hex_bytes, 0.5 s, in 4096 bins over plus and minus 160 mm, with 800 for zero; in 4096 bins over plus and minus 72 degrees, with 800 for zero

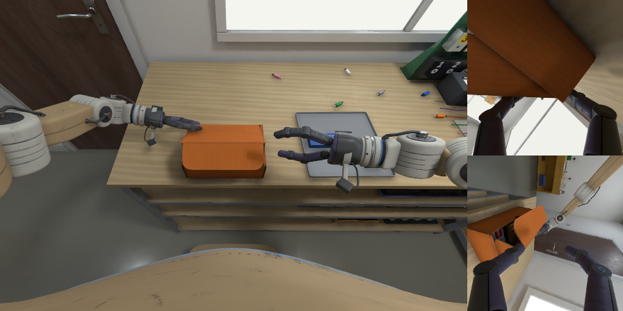R 108 370 253, -94 24 26, -27 -96 -7, 67, tips 0 -42 146, 0 41 147. L -118 493 412, 96 29 2, -21 65 73, 68, tips 0 42 146, 0 -42 147. Base. Head 0 58. Camera 1401, 0 85 52, 100 0 0

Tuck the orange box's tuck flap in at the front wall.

9528A2BF77FD7E87FE7908008008008008008008067F88068007FD7E19838008008008008117F3800800800800800
